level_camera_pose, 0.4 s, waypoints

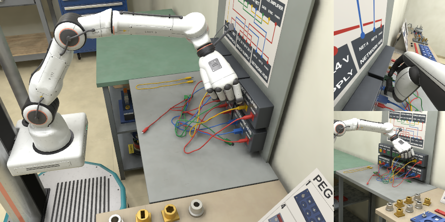R 230 609 827, 40 91 7, 17 0 -99, 0, tips 23 51 155, 26 82 158, 9 64 89, -14 62 79, -32 60 72. Base. Camera 775, -2 62 78, 100 3 0
R558652457540591507517500401000t500500500i500500500m500500500r500500500l500500500 B500500500

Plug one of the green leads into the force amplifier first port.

R558652458540591507517500401004t500497501i500501500r499500499l501500500
